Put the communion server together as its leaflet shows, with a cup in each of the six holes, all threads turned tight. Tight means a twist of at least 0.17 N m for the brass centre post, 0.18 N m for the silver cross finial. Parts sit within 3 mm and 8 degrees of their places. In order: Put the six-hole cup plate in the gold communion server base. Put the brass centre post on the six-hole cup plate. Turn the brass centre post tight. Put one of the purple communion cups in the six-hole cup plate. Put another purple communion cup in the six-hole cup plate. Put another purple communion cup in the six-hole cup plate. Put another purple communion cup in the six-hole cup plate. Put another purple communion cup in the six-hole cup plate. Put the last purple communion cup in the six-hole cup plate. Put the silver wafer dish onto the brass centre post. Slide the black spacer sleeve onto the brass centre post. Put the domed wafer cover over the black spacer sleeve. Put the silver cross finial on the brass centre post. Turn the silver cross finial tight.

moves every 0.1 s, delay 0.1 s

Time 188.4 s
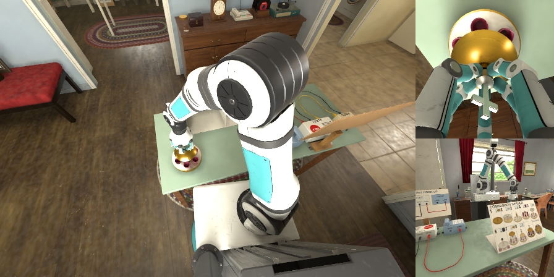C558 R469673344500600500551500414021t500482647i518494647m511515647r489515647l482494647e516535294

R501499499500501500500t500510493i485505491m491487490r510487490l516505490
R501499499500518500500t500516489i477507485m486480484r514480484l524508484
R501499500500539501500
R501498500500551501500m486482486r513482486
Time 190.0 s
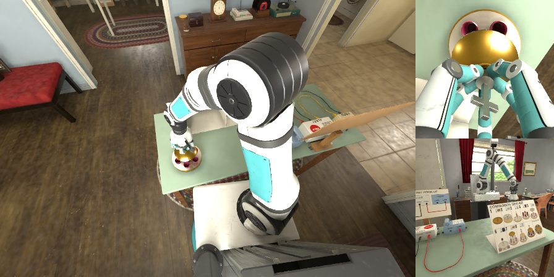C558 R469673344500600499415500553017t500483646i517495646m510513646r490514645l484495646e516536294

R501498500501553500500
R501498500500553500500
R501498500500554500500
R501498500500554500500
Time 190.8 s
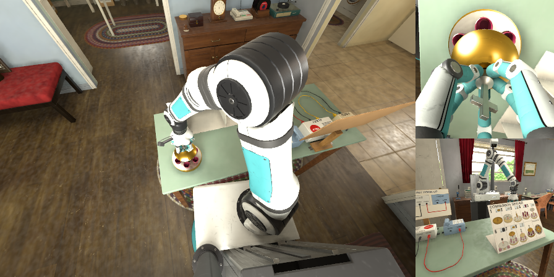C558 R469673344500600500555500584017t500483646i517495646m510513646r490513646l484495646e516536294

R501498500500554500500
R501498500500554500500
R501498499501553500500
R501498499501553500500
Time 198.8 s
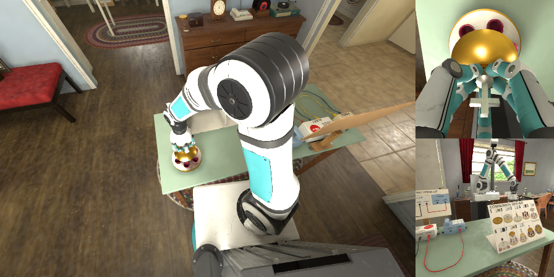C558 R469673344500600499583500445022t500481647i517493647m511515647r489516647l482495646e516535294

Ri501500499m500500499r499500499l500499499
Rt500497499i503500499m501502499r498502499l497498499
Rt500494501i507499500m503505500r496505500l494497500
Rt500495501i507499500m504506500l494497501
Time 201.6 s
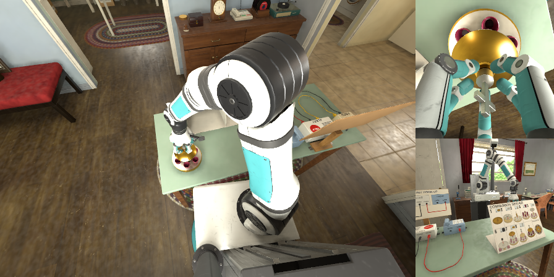C558 R469673344500600500415500447035t500475647i524493646m515521647r485521647l476493646e517535293

R501499499500447500500
R501499499500446500500
R501499499500446500500
R501499499500447500500t500501500
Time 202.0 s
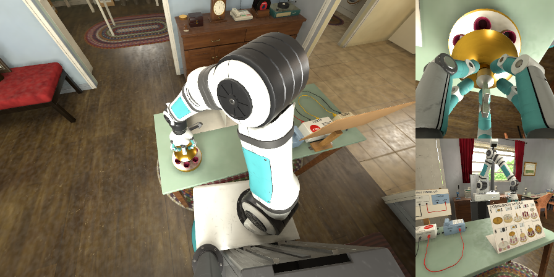C558 R469673344500600500479500402035t500475647i524493646m515521647r485521647l476493646e516535293

R501499500500447500500t500504500i497501500m497497500r502497500l503501500
R502499500500447500500t500507500i493502500m495494500r505494500l507502500
R502499499500460500500t500505500i490503500m494491500r506491500l510503500
R501499499500481500500t500505500i495501500m497495500r503496500l505501500
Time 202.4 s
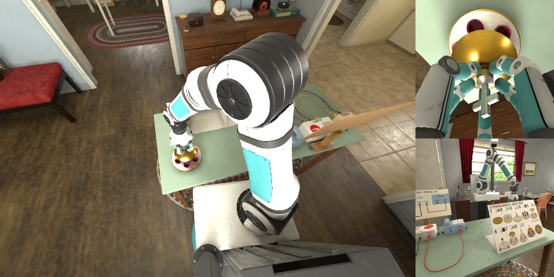C558 R469673344500600500548499412024t500480647i519494647m512516647r488516647l481494647e516535293

Rt500505500i495501500m497495500r503495500l505501500
Rt500504498i495501497m496494496r504495497l506502497
Rt500510494i486504491m490486490r509487491l515506491
R501500499500514501500t500515490i478507485m485480483r514481484l522508484
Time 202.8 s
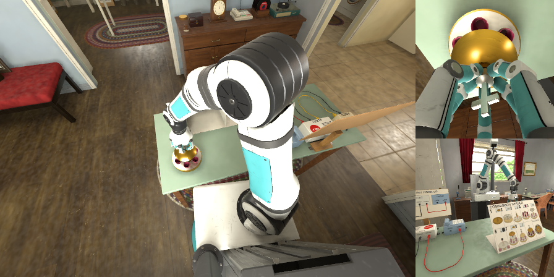C558 R469673344501600500552499414019t500482647i517495646m511515647r490514647l484494647e516536294

R501499499501536501500t500516490i478507485m485479483r514481484l523509484
R501499500501550500500m485480484r513481485l521508485
R501498500500553500500
R501498500500553500500m486480485
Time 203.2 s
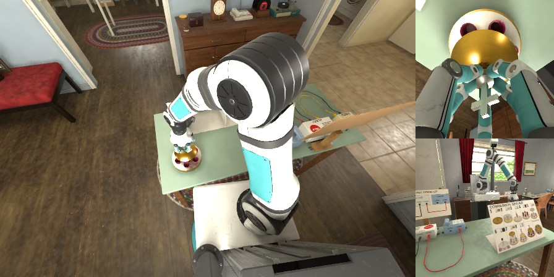C558 R469673344500600500491500400018t500483646i516495646m510514646r491513646l485494646e516535294

R501498500500554500500l521509486
R501498499500554500500
R501498499500554500500
R501498499500554500500
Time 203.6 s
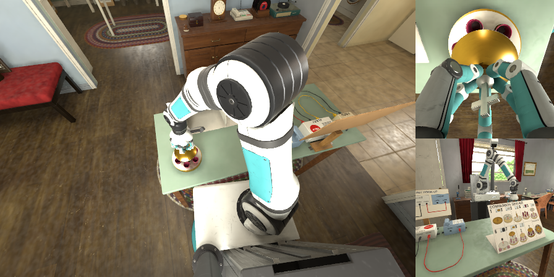C558 R469673344500600500422500437018t500483646i516495646m510514646r491513646l485494646e516536293

R501498499500554500500
R501498499500553500500
R501498499500553500500
R501498499500554500500
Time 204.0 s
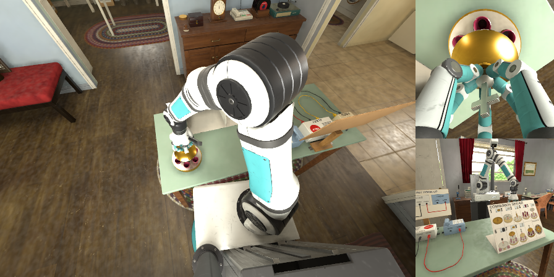C558 R469673344500600500401500511018t500483646i516495646m510514646r491513646l484494646e516536294

R501499499501554500500
R501499499501554500500
R501498499500554500500i479508486r511481486
R501498499500554501500
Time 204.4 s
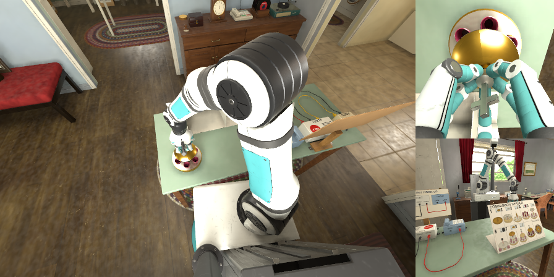C558 R469673344500600500439500579018t500483646i516495646m510514646r491513646l484494646e516536294

R501498499500553501500
R501498499500553500500
R501499499500554500500
R501499499500554500500
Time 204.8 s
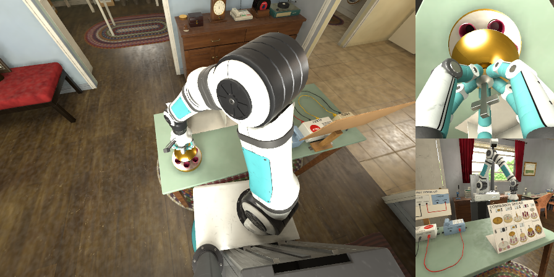C558 R469674344500600500514500599018t500483646i516495646m510514646r490513646l484494646e516536294

R501498499500554500500
R501498499500554500500
R501498499500553500500
R501498500500553500500
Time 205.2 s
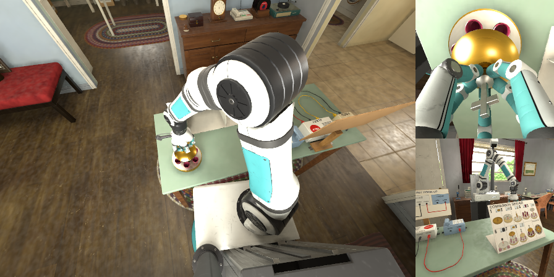C558 R469673344500600500580500559018t500483646i516495646m510514646r490513646l484494646e516536294

R501499500500554500500
R501498499501554500500l521510486
R501498499501554500500t500509495i487505492m491487491r508488492l513506492
R501499500500554500500t500502499i498501499m498498499r501498499l502501499
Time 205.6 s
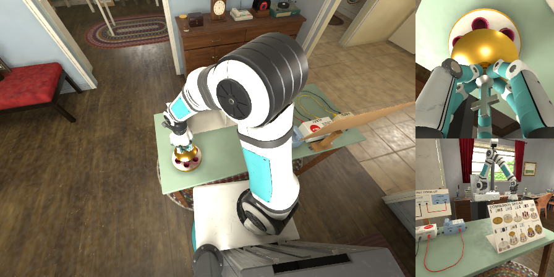C558 R469674344500600500600500494018t500483646i516495646m510514646r490513646l484494646e516536294

R501498500500547501500t500499500i501500500m500501500r499500500l499500500
R501499500500527500500
R501499499500509500500t500499500i501500500m500500499r500500499
Rm501500499r500500499l500499499
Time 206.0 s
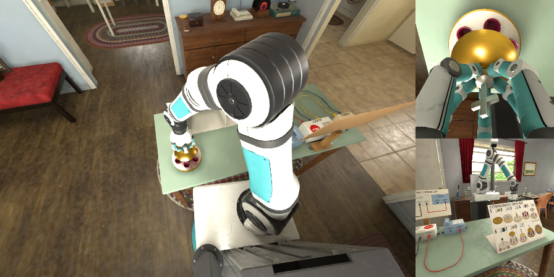C558 R469673344500600500582500443022t500481646i518494646m511516647r489515647l482494647e516536294

Rt500496499i504499499m502503499r498502499l497498499
Rt500493500i506498500m504505500r496505500l493497500
Rt500494500r496506500l494498500
Rt500497501r497504501l496499501
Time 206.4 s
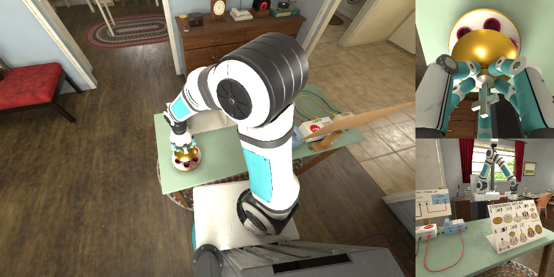C558 R469673344500600500582500443033t500475646i523493646m514520646r486519646l477492646e516535294

R501499500500493500500m501501500
R501499500500474500500l499501500
R501499499500456500500l500501500
R501499499500449500500
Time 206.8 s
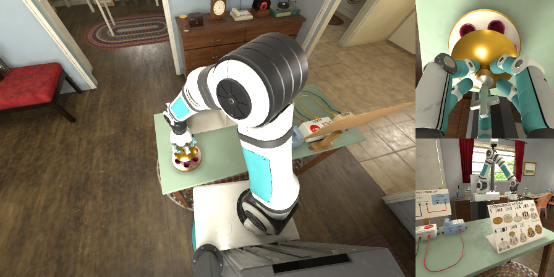C558 R469673344500600500597500475036t500474647i524492646m515521646r485521647l476492646e516536294

R501499499500448500500
R501499499500447500500
R501499499500447501500
R501499499500448501500
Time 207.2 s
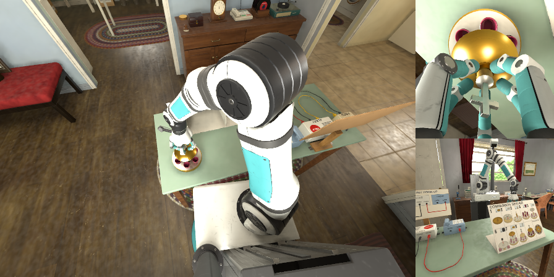C558 R469673344500600500586500551036t500474647i524492646m515521646r485521647l476492647e516535294

R502499500500448500500
R501499500500447500500
R501499499500447500500
R501499499500448500500
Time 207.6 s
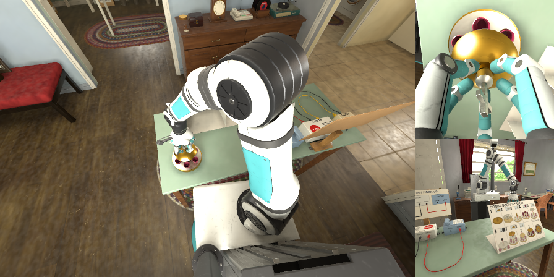C558 R469673344500600500526500597036t500474647i524492646m515521646r485521647l476492647e516535294

R501499499500448500500
R501500500500447500500
R501500499500447500500
R501499499500448500500
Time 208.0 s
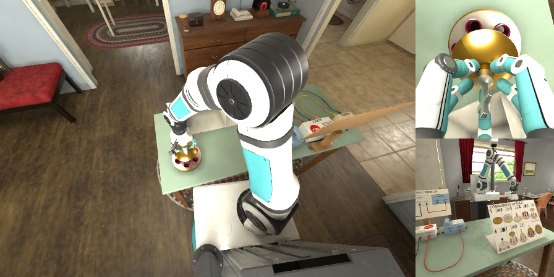C558 R469674344500600500450500587036t500474647i524492646m515521646r485521647l476492647e516536294

R501499499500448500500
R501499500500447500500
R501499500500447500500
R501499499500448500500
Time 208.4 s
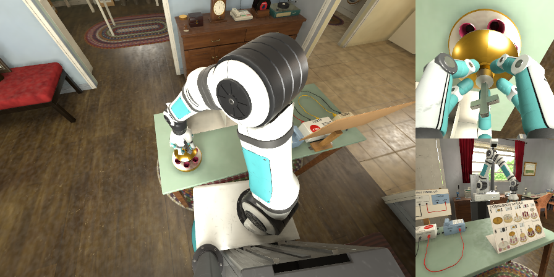C558 R469673344500600500404500526036t500474647i524492646m515521646r485521647l476492647e516536294

R501499499500448500500
R501499499500447500500
R501499499500447500500
R501499499500448500500
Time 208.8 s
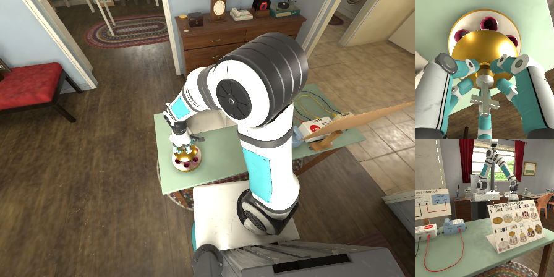C558 R469673344500600500413500451036t500474647i524492646m515521646r485521647l476492647e516536294

R501499499500448500500
R501499499500447500500
R501499500500447500500
R501499500500448501500
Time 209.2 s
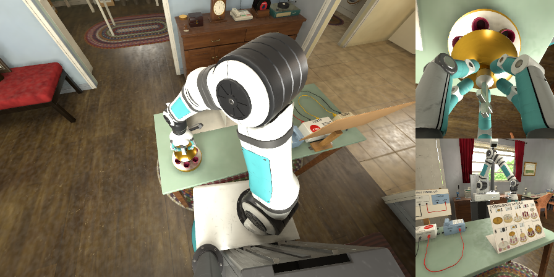C558 R469673344501600500473500404036t500474647i524492646m515521646r485521647l476492647e516536294

R502499499500448501500t500503500i498500500m499498500r502498500l502501500
R502499499500447500500t500506500i495501500m497495500r504495500l506502500
R501499499500454500500t500509500i492502500m495493500r506492500l509503500
R500499499500473500500t500505500i491503500m497496500r503495500l505501500
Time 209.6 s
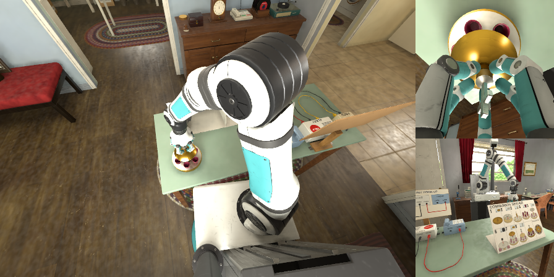C558 R469673344500600500539500408029t500478647i522493646m514518647r487519647l479493647e516536294

Rt500506500i496502500m497496500r503495499l505502500
Rt500503499i498501499m498498499r502497498l503501498
Rt500513493i484505490m489486490r511485489l518506490
R501500499t500521486i472509480m483476480r518475479l529509479
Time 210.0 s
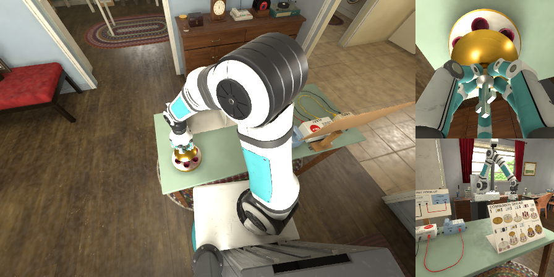C558 R469673344500600500552500415020t500483647i518494647m511515647r489515647l483495647e516536294

R502501499t500520487i473508481l527509481
R502502499500507500500t500517489i476507484m486480484r516480484l523507484
R502501499500527500500t500518489i475507483m485479483r517479483l525507483
R501501499500545500500t500521486i472509479m482477479r519476479l529507479
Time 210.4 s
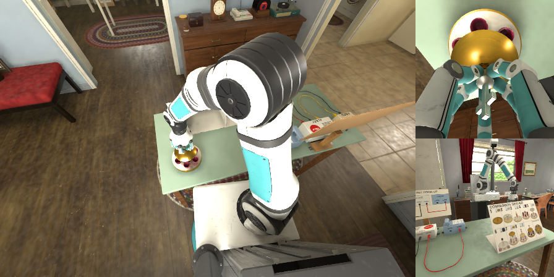C558 R469674344500600500537500407017t500484646i517494646m511513646r490514646l484496646e516536294

R501501499500553500500t500523484i469510475m480474476r520473475l532508475
R502501499500554500500t500525482i467511473m479473473r521472473l533508473
R501501499500555500500m479473474
R501501499500555500500t500524483
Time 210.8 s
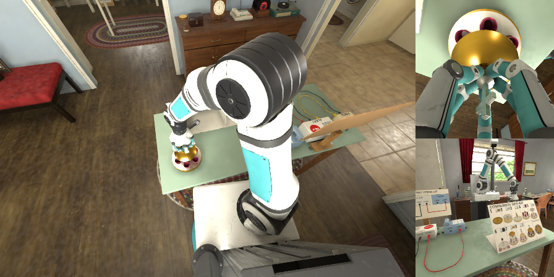C558 R469674344500600500460500408017t500484646i516494645m511513645r490513646l485496645e516536294

R501501499500555500500l533507474
R501501499500555500500
R501501499500554500500
R501501499500554500500
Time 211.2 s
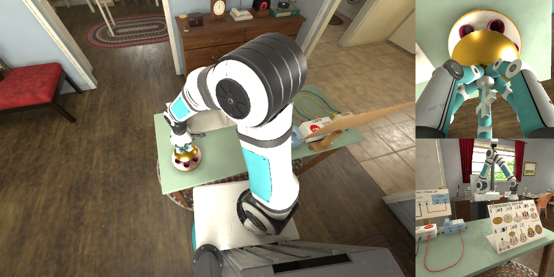C558 R469674344500600500407500464017t500484646i516494645m511513645r490513646l485496645e516536294

R501501499500555500500
R501501499500555500500
R500501499500555500500
R500501499500555500500i467512473m478474474l534506474
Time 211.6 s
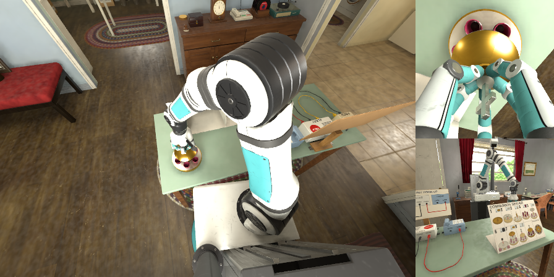C558 R469674344500600500409500542017t500484646i516494645m511513645r490513646l484496645e516536294

R500501499500555500500
R500501499500554500500
R500501499500554500500
R501501500500555501500
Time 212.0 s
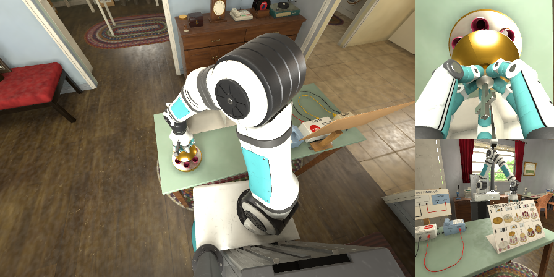C558 R469674344501600500467500594017t500484646i516495645m510513645r490513646l484496646e516536294

R501501500500555501500
R500501500500555500500
R500501500500555500500
R500501500501555500500r521473474l534504474
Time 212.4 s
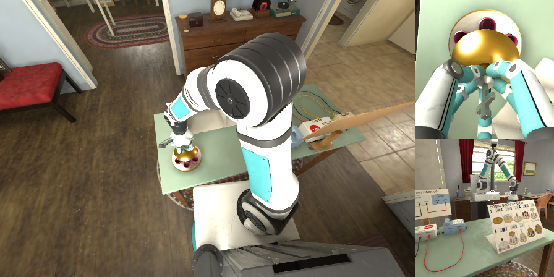C558 R469674344500600500545500589017t500484646i516494645m511513645r491514646l484497645e516536294

R500501500501555500500
R500501500500548500500m475476474l534502474
R500501501500529501500i468514473m473477474r517471475l534500474
Ri469516473m471479474r514469475l534499475
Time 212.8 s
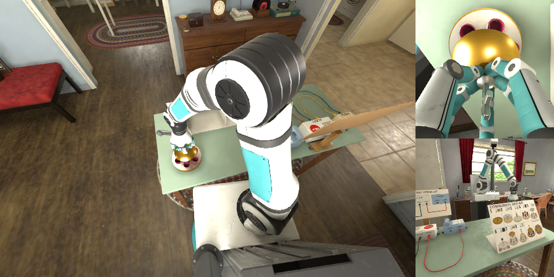C558 R469674344500600500589500546018t500485645i515491645m516510645r496516645l486496645e516536294

Ri469517473m469480474r512468475l532503476
hold
R501500501500505500500
R501500501500515500500t501524483i469518473m469480474r512467475l531506477
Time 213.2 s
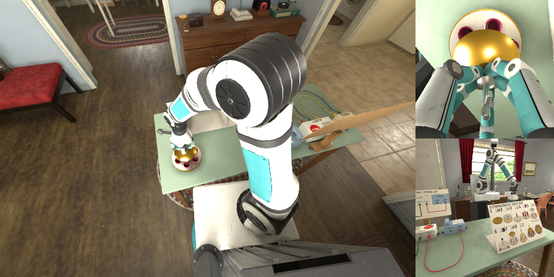C558 R469674344500600500590500543017t500484646i515492645m515510645r496516645l487494645e516536294

R501501501500521500500
R501501501500515500500t501524483i470519473m468480473r511466474
Rt501524483m468481473l531505476
Rt501524483r511466474
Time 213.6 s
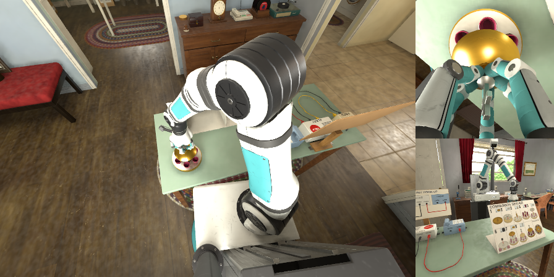C558 R469674344500600500597500525017t500484645i515492645m515510645r495516645l487494645e516536294

Rt502524483m468481473r510466474
R501501501500506500500t502524483i470519474m468481473l531506476
R501501501500520500500t502524483i471519474m467481473r510465474
R502501501500528500500t502524483
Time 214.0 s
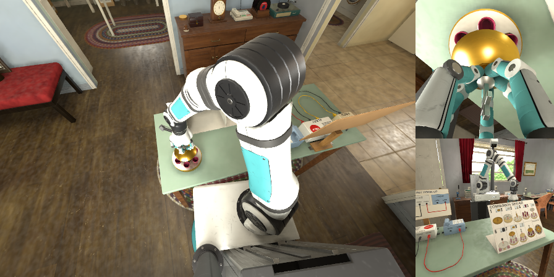C558 R469674344500600500599500514017t500484645i515493645m514511645r494516645l487494645e516536294

R502501501500520500500t502524483i471520474r509465474
Rt502524483
Rt502524483m466482473r509464474
Rt502524483m466482472r508464473l532506476
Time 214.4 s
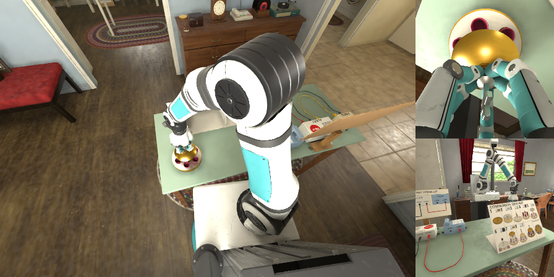C558 R469674344500600499600500499017t500484646i515493645m514511645r494515645l487494645e516536294

Rt502516490i478513484m475487484r507474484l522504486
Rt500504498i495504497m494497497r502493497l506501497
Rt500499500i501500500m501500500r501500500l500500499
Rr500501500l500500499
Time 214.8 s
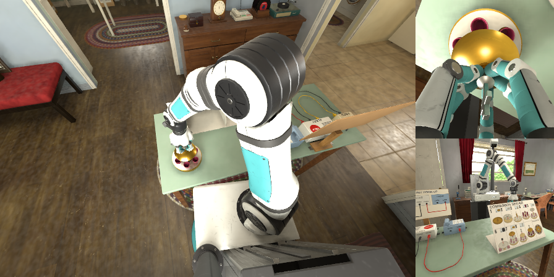C558 R469674344500600499600500498020t500483646i516491646m515511646r494517646l485494645e516536294

Rm500501500r499500500l500500499
Rt500500499i501501500
R501500500t500498499i503499500m501504500r497502499l498499500
R501500500501501500500t500492499i509498500m502509500r492506499l492498500
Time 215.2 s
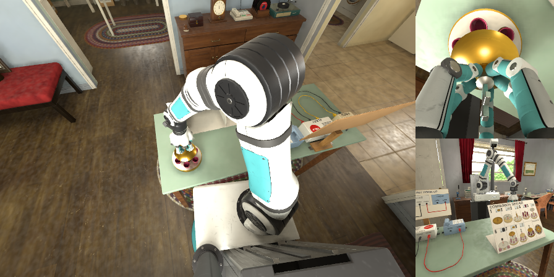C558 R469674344500600499600500497022t500481646i518492646m516512646r493518646l483493645e516536294

Rt500489500i510498501m503511501r489508500l488497501
R501499499t500492501i507500501m501508501r492505501
Rt500497501r496502501l495499501
hold
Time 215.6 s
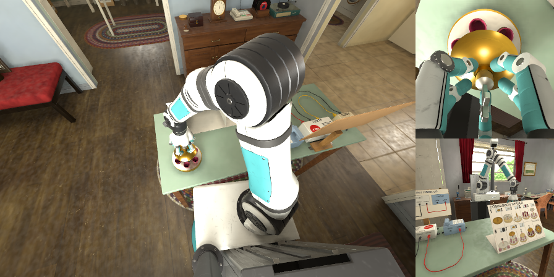C558 R469674344501600500600499496041t500471646i527491646m517522646r483524646l472491646e516536294

Rm499501500
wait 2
R501486499t500497500i503499500m502503500r498502500l498500500
R501472499500500501500t500494500i507498500m504505500r496505500l494499500
R502461499501500502500t500490500i510497500m506508500r494507500l491497500
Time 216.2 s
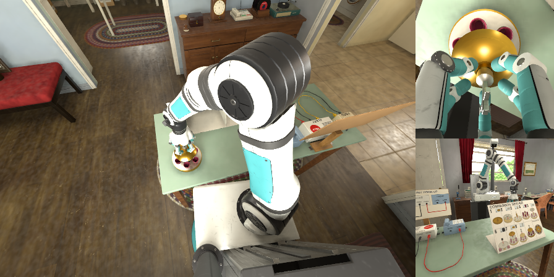C558 R469669344500600500600500496046t500469647i529490646m518525646r482525646l471491646e519534291

R503456498502500502500t500491500i509497500m506508500r494507500l491497500
R505454490504499503500
R507458480505498505500m502503500
R509465469505496505500
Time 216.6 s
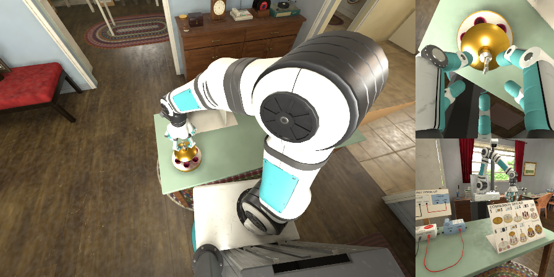C558 R470650340495600506600506498063t500460647i537488646m523532646r477532646l463488646e532529277

R509472463504494505500
R508480465504494504500
R507488471503494503500
R504495483501496502500
